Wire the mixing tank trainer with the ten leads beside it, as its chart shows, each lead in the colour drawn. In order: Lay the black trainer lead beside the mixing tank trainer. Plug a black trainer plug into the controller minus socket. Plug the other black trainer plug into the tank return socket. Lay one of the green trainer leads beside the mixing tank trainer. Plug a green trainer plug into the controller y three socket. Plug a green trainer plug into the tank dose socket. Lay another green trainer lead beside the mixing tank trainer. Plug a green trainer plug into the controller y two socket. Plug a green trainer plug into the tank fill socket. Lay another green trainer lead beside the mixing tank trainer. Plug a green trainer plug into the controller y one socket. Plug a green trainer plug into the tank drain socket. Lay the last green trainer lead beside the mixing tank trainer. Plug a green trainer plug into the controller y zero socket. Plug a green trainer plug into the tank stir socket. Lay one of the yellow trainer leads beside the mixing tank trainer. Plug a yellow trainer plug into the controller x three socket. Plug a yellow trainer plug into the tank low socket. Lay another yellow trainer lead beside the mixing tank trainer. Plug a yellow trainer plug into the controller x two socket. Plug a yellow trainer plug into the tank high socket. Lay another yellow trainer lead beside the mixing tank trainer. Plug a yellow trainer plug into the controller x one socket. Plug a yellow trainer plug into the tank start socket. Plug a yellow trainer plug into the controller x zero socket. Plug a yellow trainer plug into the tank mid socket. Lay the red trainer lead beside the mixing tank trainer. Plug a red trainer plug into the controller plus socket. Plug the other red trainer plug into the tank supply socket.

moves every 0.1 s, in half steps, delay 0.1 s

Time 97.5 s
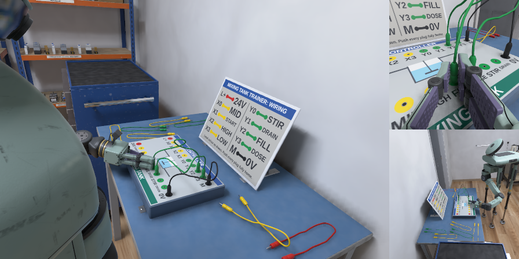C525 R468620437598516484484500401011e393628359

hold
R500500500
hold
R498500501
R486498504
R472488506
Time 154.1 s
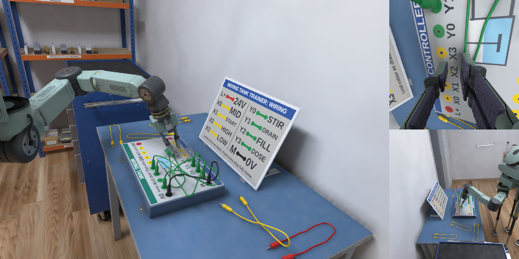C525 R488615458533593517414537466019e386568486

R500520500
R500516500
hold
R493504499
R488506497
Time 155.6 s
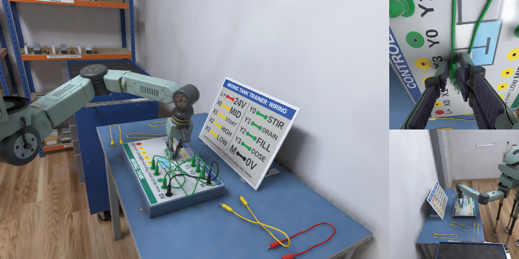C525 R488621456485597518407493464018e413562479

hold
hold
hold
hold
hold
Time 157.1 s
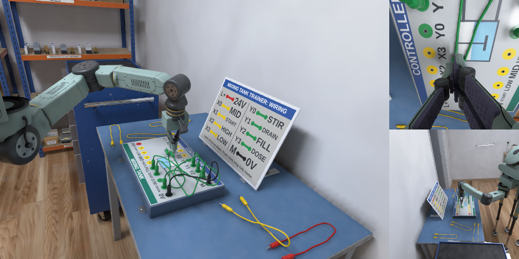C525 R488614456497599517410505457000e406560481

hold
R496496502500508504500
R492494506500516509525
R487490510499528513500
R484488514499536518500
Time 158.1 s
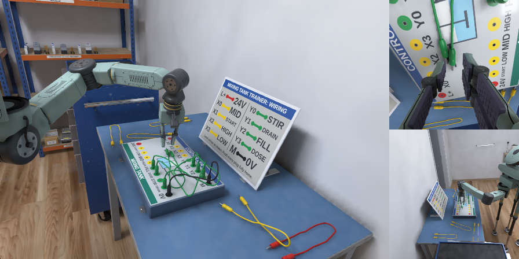C525 R482610460490598518402493480025e404558481

hold
R500502500495500504494
R498504501491498510500
R497512503485496520500e522492490
R496518506478494529500e534496487
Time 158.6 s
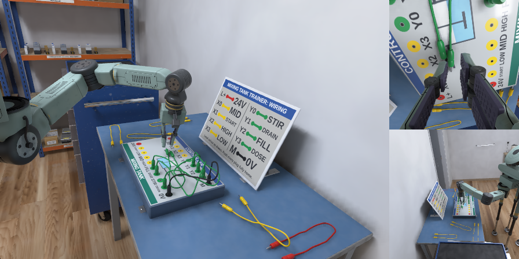C525 R482611460484598513403487479019e405558481

R496520506475494533500e542504486
R497520503474494531500e541502484
R497514503480496524500e531500486
R497508503489498514500
R499514503494500507500
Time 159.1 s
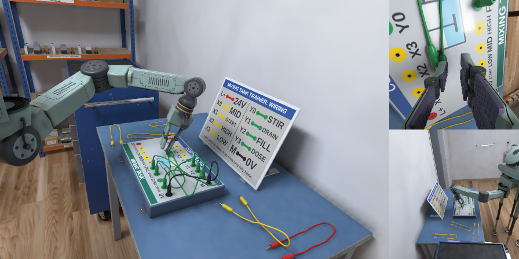C525 R481616461460591492411459480019e415558477

R500520500e505500498
R500514500e499494498
R500504500e499494498
R505504502
R510506502503500497500
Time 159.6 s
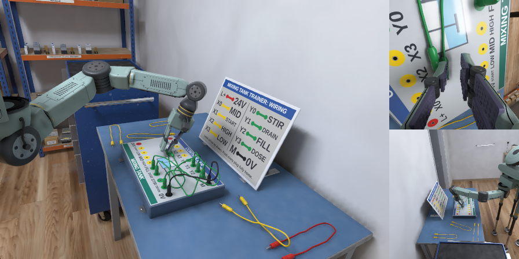C525 R481618461458590491412457481019e416559477

R512508501510502487500
R509508500516504476500
R505508496520504471500
R499506492524504470500
R498510490527504471500e456480509
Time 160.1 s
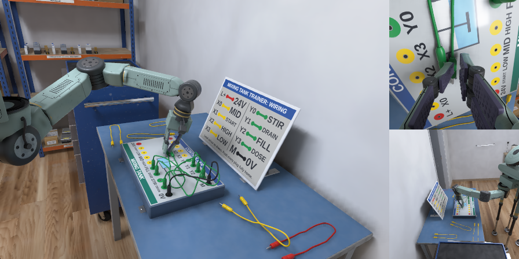C525 R483620461471596501406472479017e412556478

R496512491523504472500e463506514
R497512493514502483500e476518515
R497510497504500494480
hold
hold
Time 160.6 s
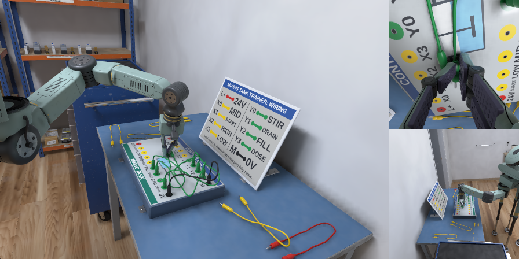C525 R482621459490598519402494479016e404554480

hold
hold
hold
hold
hold
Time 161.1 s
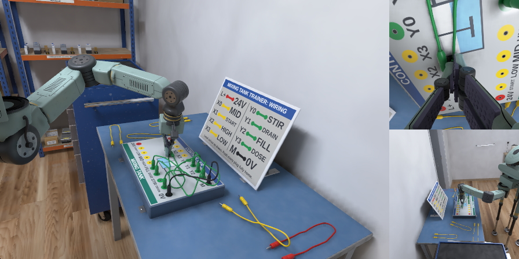C525 R482620459490598519402494479000e404554480

hold
hold
R499512503
R499498503
R499484503499498498500
R498468501497488484500
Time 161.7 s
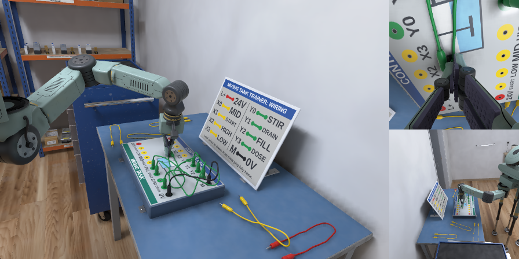C525 R482620459490598518402494479000e404554480

R497460499494478467500
R496466500490472458500e418532527
R498482501492480471500e445542524
R501496502495492489500
R502500499499498498500
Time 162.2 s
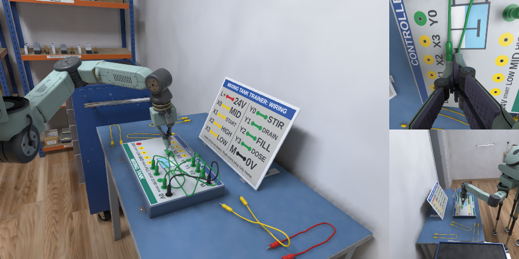C525 R481612459512598513409516462000e390557483

hold
hold
R499500507495504504500
R498498514491508510525
R495498524486514517500
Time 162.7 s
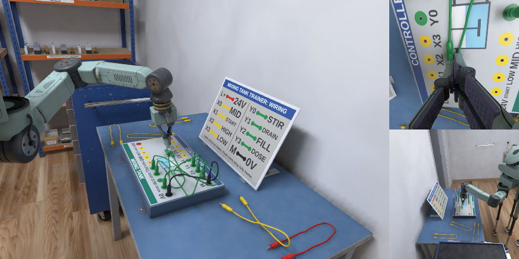C525 R481612460511599511408514463000e390558484

R493498529480518520500
R491498534485512515500
R490498531
R493498518
R497500508
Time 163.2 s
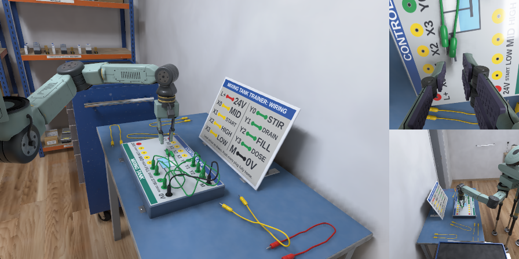C525 R479611468500600500404500471025e391561484

hold
hold
R503510501500504500492
R503522503500510500500
R504538505500514500500
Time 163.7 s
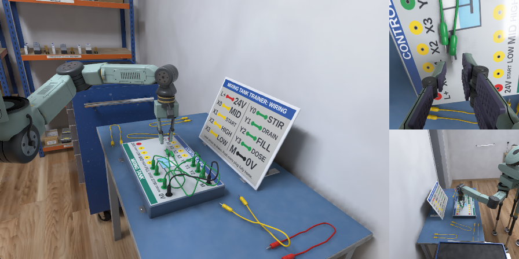C525 R479613468500600500404500473021e391562485

R504546505500516500500
R503540503500512500500
R502528499
R500514500
R500506500
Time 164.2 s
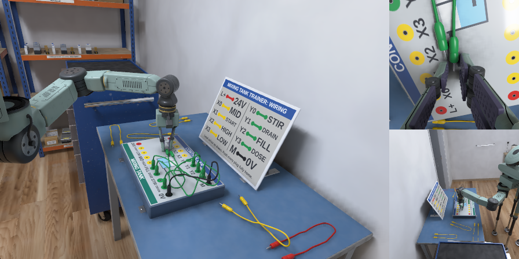C525 R480622469500600500402500482017e391567486

R500502496
R500504491500500500483
hold
hold
hold
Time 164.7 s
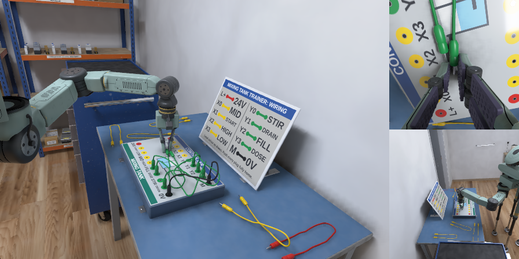C525 R480622468500600500402500482011e392567486

hold
hold
hold
hold
R497500499500498500500
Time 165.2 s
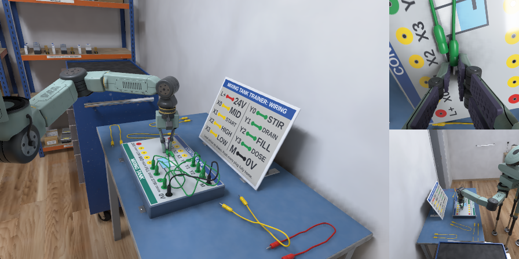C525 R480623468500600500402500482010e392567486

R485494496500490500500
R470488491500482500500
R461494491500478500500
R462506493500478500500
R476510495
